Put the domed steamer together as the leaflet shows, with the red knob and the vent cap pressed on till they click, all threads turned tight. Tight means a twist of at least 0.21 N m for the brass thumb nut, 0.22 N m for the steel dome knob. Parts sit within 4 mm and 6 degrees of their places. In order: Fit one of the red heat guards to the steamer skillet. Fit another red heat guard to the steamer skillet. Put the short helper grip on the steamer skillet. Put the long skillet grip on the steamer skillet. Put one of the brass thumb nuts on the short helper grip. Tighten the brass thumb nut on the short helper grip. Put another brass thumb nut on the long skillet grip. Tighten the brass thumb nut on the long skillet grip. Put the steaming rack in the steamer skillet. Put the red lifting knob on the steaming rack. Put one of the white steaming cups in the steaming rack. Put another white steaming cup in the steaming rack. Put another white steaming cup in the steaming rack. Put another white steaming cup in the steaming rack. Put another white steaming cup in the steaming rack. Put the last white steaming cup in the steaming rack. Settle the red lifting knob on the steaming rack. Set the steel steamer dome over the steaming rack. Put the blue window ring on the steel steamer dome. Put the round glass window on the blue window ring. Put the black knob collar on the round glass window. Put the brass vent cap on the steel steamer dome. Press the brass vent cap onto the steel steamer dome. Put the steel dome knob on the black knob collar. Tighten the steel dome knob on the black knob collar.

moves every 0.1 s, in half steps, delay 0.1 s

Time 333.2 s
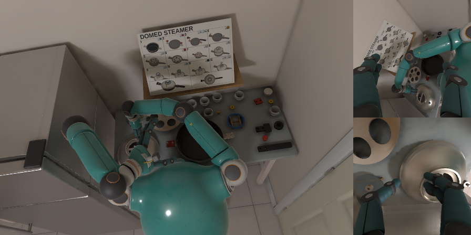C559 R409807415500600498513498401048t500467646i512532647m488532647e480734395 L464689339547545576537568437126t500575645i512426647m488426647e391679351

hold
hold
hold
hold
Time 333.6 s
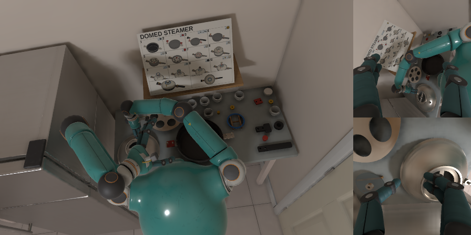C559 R410807415500600498513498401048t500467646i512532647m488532647e479734395 L465689339547545576537568437126t500575645i512426647m488426647e391679351

hold
hold
hold
hold
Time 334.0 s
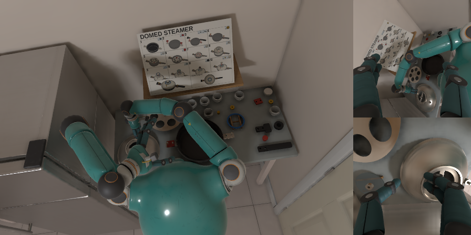C559 R409807415500600498513498401048t500467646i512532647m488532647e479734395 L464689339547545576537568437126t500575645i512426647m488426647e391679351

R542500515508500501500
R588500527517498502500
R612496534521498504500
R617498534520498502500
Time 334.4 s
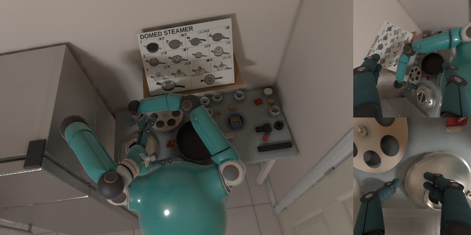C559 R428807421498599511514511402048t500467646i512532647m488532647e495724401 L465689339547545576537568437126t500575645i512426647m488426647e390679351

R617500534516496500500
R617500534513496500500
R618500536512498498500
R617500537510498500500
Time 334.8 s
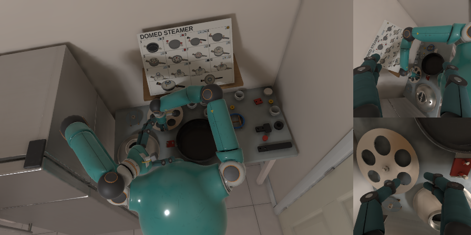C559 R454807429497598521516521403048t500467646i512532647m488532647e517715404 L464689339547545576537568437126t500575645i512426647m488426647e390680351

R617500537510496500500e595476493
R617500537512496498500
R616498535513498500500
R617500537513498500500
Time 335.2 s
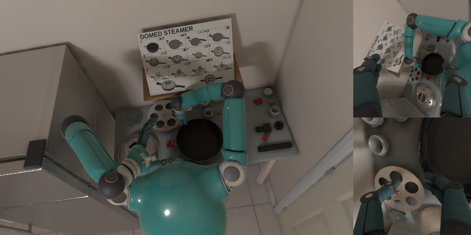C559 R476807436496596528518528406048t500467646i512532647m488532647e539711401 L464689339547545576537568437126t500575645i512426647m488426647e390680351

R616500535513498500500e592498475
R616500535512498498500e593500469
R616498535512498498500e605522467
R616500535510498500500e606534463
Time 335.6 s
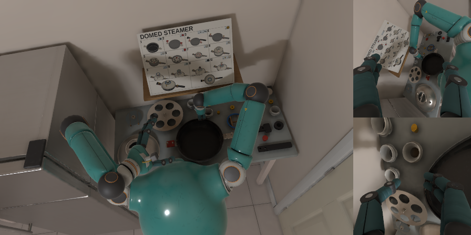C559 R502806444496593537520537409048t500467646i512532647m488532647e561713394 L464689339547545576537568437126t500575645i512426647m488426647e390680351

R617502537510496500500e606542456
R617498537513496500500e594538448
R618502536514498499500e586538444
R617498537514498499500e578540440
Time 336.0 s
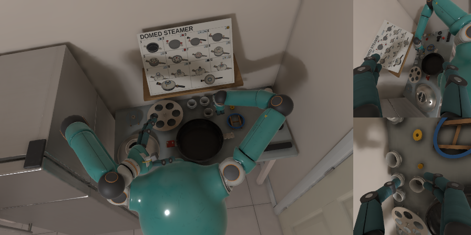C559 R531806453495588546522546414048t500467646i512532647m488532647e582721383 L464689339547544576537568437126t500575645i512426647m488426647e390679351

R616500535513498500500e563532442
R616500535512498498500
R615496538499498498500
R612500538482498497500
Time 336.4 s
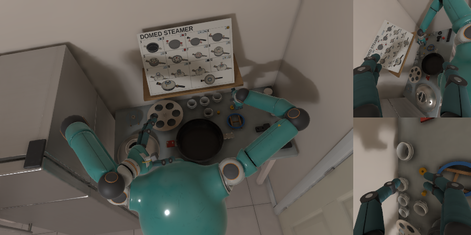C559 R557806461495588548524547415048t500467646i512532647m488532647e593727372 L464689339547545576537568437126t500575645i512426647m488426647e391679351

R596498536467498493500
R577496533455498492500
R561496528454498493500
R549498522461498496500
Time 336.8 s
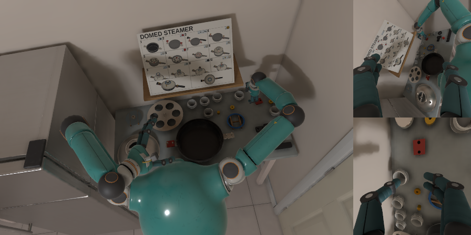C559 R572806466498598521526521406048t500467646i512532647m488532647e586729383 L464689339547545576537568437126t500575645i512426647m488426647e391680351

R546500519466498496500
R546502519471498495500
R549534520479498496500
R551572518
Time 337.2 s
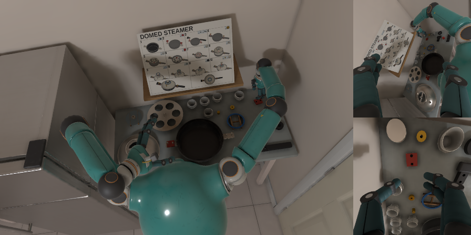C559 R583811470500600498528498404048t500467646i512532647m488532647e574738397 L464689339547545576537568437126t500575645i512426647m488426647e391679351

R540588512499498498500
R519580505
R504550502
R500518500
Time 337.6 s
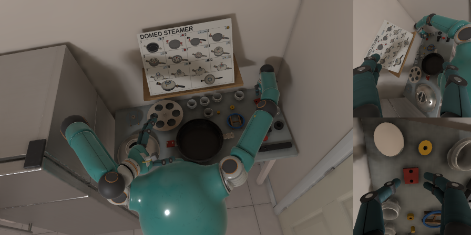C559 R587825471500600498529498404048t500467646i512532647m488532647e572750401 L464689339547545576537568437126t500575645i512426647m488426647e391680351

hold
hold
R498512501500498500500
R495524504
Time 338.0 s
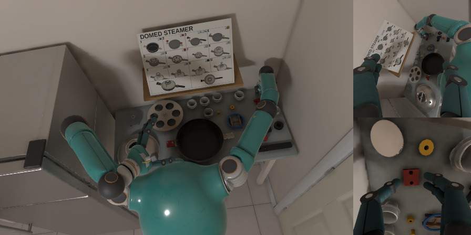C559 R587827471500600498530498405048t500467646i512532647m488532647e572751401 L464689339547545576537568437126t500575645i512426647m488426647e391679351

R495528504
R498522501
R502510499502500499500
hold
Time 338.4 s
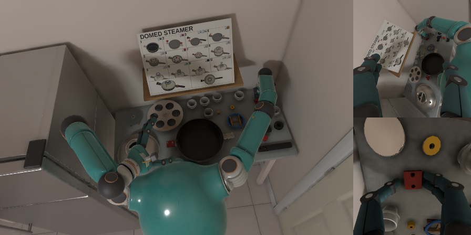C559 R586830471500600499530499405047t500467645i512532647m488532647e571753401 L464689339547544576537568437126t500575645i512426647m488426647e391679351

R502506499
hold
Rt500504500i500495500m500495500
Rt500505500
R502504499
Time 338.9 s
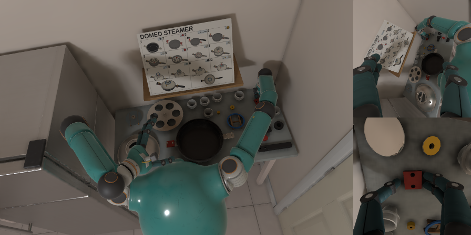C559 R586830472500600500530499405043t500469646i512529647m488529647e571753401 L464689339547545576537568437126t500575645i512426647m488426647e390680351

R502502499t500505500i500495500m500495500
Rt500505500i500495500m500495500
Rt500505500i500495500m500495500
Rt500505500i500495500m500495500
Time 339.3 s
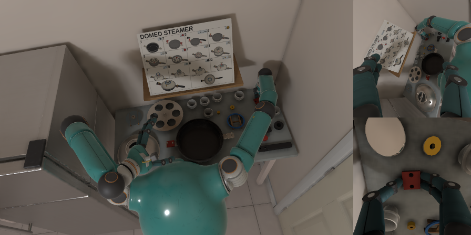C559 R586830472500600500530500405035t500472646i512524647m488524647e571753401 L464689339547545576537568437126t500575645i512426647m488426647e391680351

R502502496t500502500i500499500m500499500
Rt500505499i500497499m500497499
Rt500507498i500496499m500496499
R499496498t500508498i500495499m500495499
R489478486500494500500
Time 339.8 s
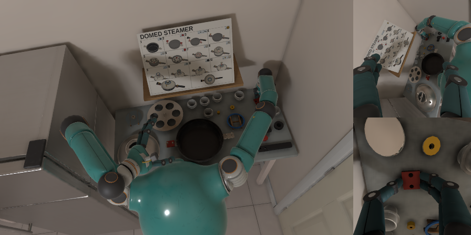C559 R586830471501600499530499405034t500473646i512524647m488524647e571752401 L464689339547545576537568437126t500575645i512426647m488426647e391680351

R476460470500482500500
R464458452498454501500i500495498m500495498
R454468439498426501500
R449474436498412501500
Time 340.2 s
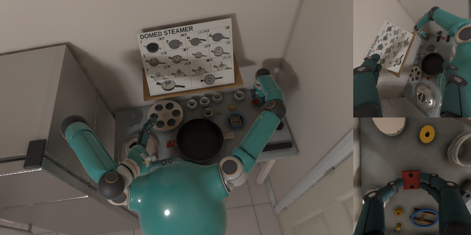C559 R578821460501600500566499425033t500473646i512523647m488523647e581739392 L464689339547545576537568437126t500575645i512426647m488426647e391680351

R445476434498408501500
R445478434501410502500
R446478436506412501500e534474450
R449478436514416499500e539476440
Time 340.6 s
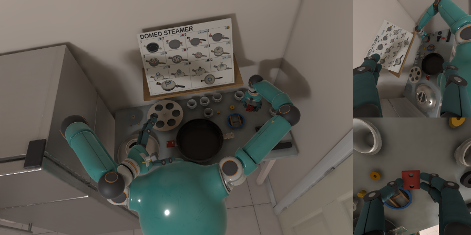C559 R567817448501600503597500476033t500473646i512523646m488523646e590733380 L464689339547545576537568437126t500575645i512426647m488426647e391679351

R453480438519420498500e539484433
R451480439509418498500e527492453
R448478439495414494500e510490477
R447476440485416494500
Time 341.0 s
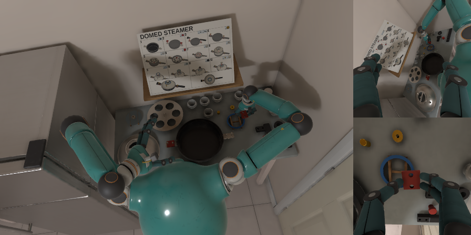C559 R556812435500599510592496538033t500473646i512523646m488523646e595730370 L464689339547545576537568437126t500575645i512426647m488426647e391679351

R447478440479416493500
R447478440485412497500
R447476437493410501500
R447476434498410501500
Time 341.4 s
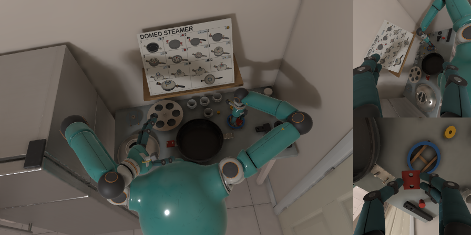C559 R544807421500600501549499587033t500473646i512523646m488523646e595729369 L464689339547545576537568437126t500575645i512426647m488426647e391680351

R449482436498412501500
R458502451497424500500e495490504
R472522468498440501500
R486518486498464501500
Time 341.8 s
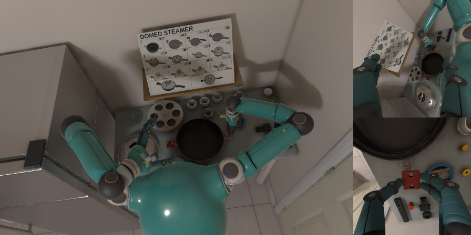C559 R535807410501600501494499600033t500473646i512523646m488523646e594727370 L464689339547545576537568437126t500575645i512426647m488426647e390679351

hold
R500500500
hold
hold
R500504497
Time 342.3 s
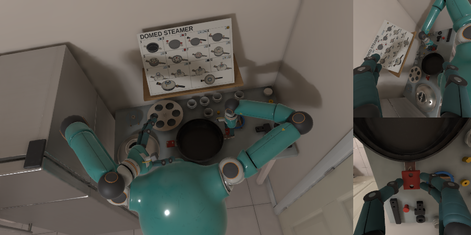C559 R535808410500600500489500599033t500473646i512523646m488523646e594728370 L464689339547545576537568437126t500575645i512426647m488426647e390679351

R498506494
R498508494500502500500
R499510496
R500512497
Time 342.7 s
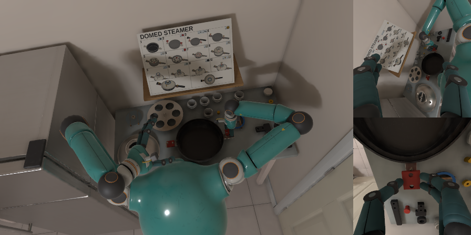C559 R534810408500600500490500599033t500473646i512523646m488523646e594728370 L464689339547545576537568437126t500575645i512426647m488426647e390679351

R500512500
R500512500
R501512502
R500510500
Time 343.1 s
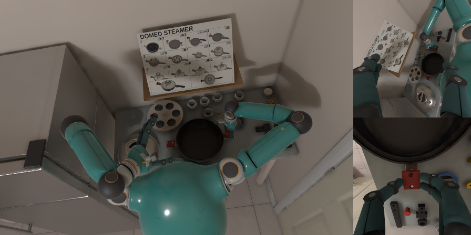C559 R535812409500600500490500599033t500473646i512523646m488524646e594729371 L464689339547545576537568437126t500575645i512426647m488426647e390679351

R500510500
R500512500
R500512500
R500512500
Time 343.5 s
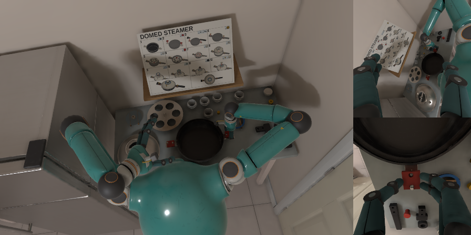C559 R534814409500600500490500599033t500473646i512523646m488524646e594729372 L464689339547545576537568437126t500575645i512426647m488426647e390679351

R500512500
R500510500
R500510500
R500512500
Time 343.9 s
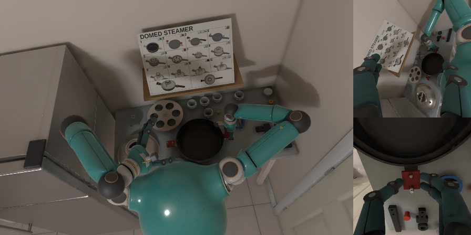C559 R534817409500600500490500599033t500473646i512523646m488524646e594730373 L464689339547545576537568437126t500575645i512426647m488426647e390679351

R500512500
R500508500
R500500500
hold
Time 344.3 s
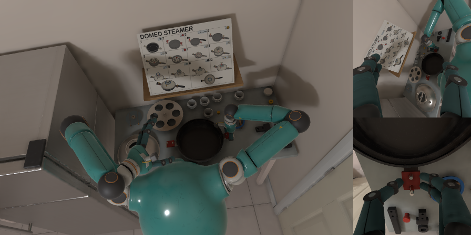C559 R534818409500600500490500599033t500473646i512523646m488523646e593731373 L464689339547545576537568437126t500575645i512426647m488426647e390679351

hold
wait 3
R500500500t500506499i500496500m500496500
R500498500t500502500i500499500m500499500
R500496500t500499500i500501500m500501500
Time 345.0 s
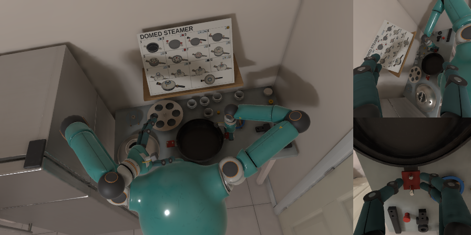C559 R534818409500600500490500599034t500472646i512524647m488524647e594731373 L464689339547545576537568437126t500575645i512426647m488426647e390679351

R500494500t500498500i500502500m500502500
R500480500t500497500i500503500m500503500
R500470500t500495500i500504500m500504500
R500480500t500497500i500505500m500505500
